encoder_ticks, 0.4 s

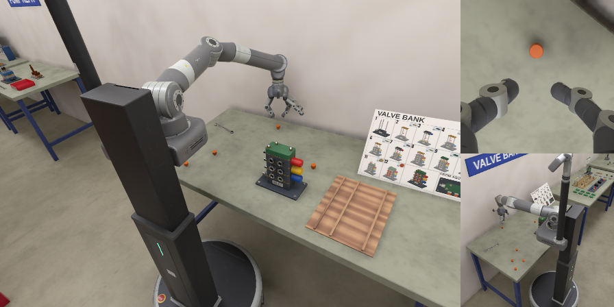R joints -16 81 -53 60 39 77 10, 754 -102 109, -2 0 -100, 41 -91 0, 36, tips 0 -34 176, 30 124 157, 0 26 178, -30 125 157. Torso joints 938. Base. Camera -505 -676 860, 65 49 -59, 53 -84 -12
1867,2966,1442,2730,2488,2925,2162,36,0,-34,176,30,124,157,0,26,178,-30,125,157,938,0,0,2048

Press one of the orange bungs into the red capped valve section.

1893,3023,1453,2641,2502,2907,2206,24,0,-29,176,30,124,157,0,26,178,-30,124,157,938,0,0,2048
